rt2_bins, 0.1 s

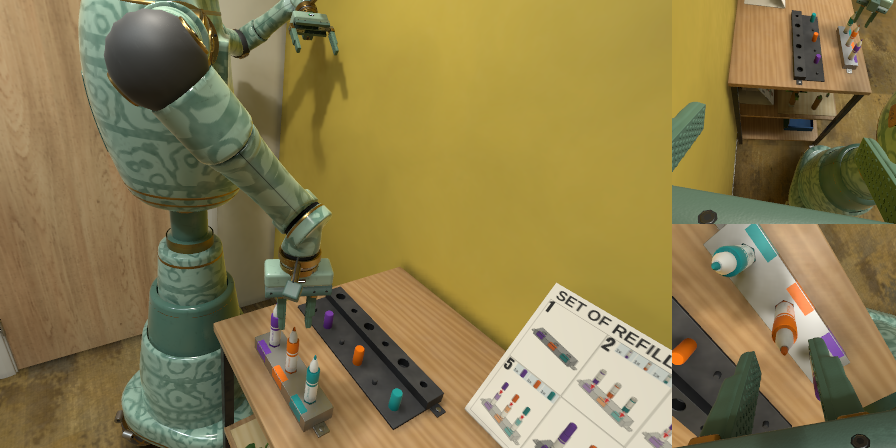R 226 -472 157, 2 0 -100, -100 4 -2, 36. L 361 243 564, 16 -75 -64, -98 -18 -3, 110. Base. Camera 121 -985 636, 26 85 -46, 97 -23 12

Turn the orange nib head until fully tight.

0 128 128 118 128 128 128 171 128 128 128 128 128 128 0 128 128 128
